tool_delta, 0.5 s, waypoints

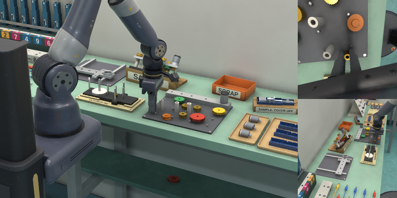R 24 764 1566, 0 100 0, -28 0 -96, 13. Base. Camera 782, 1 42 91, 100 -1 0

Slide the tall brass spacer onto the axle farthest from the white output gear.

R477492478500500505487 B500500500
